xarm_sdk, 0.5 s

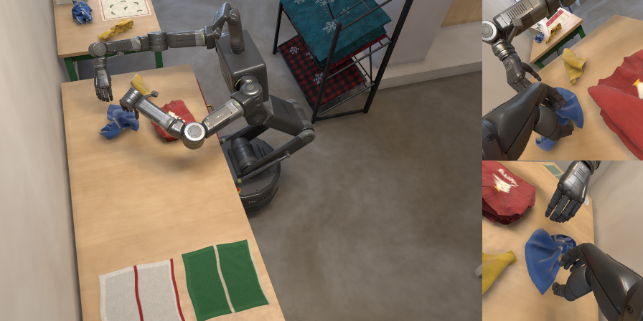R 669 -119 876, 0 1 -100, 7 100 1, 37, tips 15 21 124, 20 72 126, 4 73 125, -12 73 122, -28 75 109. L 571 45 890, 0 -1 -100, -12 99 -1, 39, tips 15 -19 125, 21 -73 125, 4 -72 125, -12 -73 121, -27 -75 109. Base. Camera 620 1544 2383, -23 -58 -78, -95 31 6
right.set_servo_cartesian([668.6, -118.8, 875.6, 179.3, -0.3, 175.9])
right.set_gripper_position(325)
right.move_thumb(15.1, 20.8, 124.4)
right.move_index(20.5, 72.2, 125.6)
right.move_middle(4.5, 72.8, 125.4)
right.move_ring(-12.4, 72.9, 121.6)
right.move_little(-27.6, 75.4, 109.4)
left.set_servo_cartesian([570.7, 45.2, 889.8, -179.2, -0.2, -172.9])
left.set_gripper_position(343)
left.move_thumb(15.5, -18.8, 124.6)
left.move_index(20.6, -72.7, 125.5)
left.move_middle(4.1, -72.5, 125.3)
left.move_ring(-12.3, -72.9, 121.5)
left.move_little(-27.4, -75.2, 109.1)
base.move(0.0, 0.0, 0.0)

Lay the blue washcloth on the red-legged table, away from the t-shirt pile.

right.set_servo_cartesian([675.0, -115.9, 844.7, 178.7, -0.2, 182.6])
right.set_gripper_position(265)
right.move_thumb(14.6, 24.2, 124.1)
right.move_index(20.7, 69.2, 125.1)
right.move_middle(4.5, 69.8, 125.4)
right.move_ring(-12.4, 69.9, 121.6)
right.move_little(-27.6, 72.4, 109.4)
left.set_servo_cartesian([581.0, 26.1, 844.4, -178.7, 0.1, -177.1])
left.set_gripper_position(266)
left.move_thumb(15.5, -24.1, 124.4)
left.move_index(20.6, -69.8, 125.1)
left.move_middle(4.2, -69.8, 125.3)
left.move_ring(-12.3, -69.9, 121.5)
left.move_little(-27.5, -72.2, 109.1)
base.move(-0.1, 0.0, 0.0)
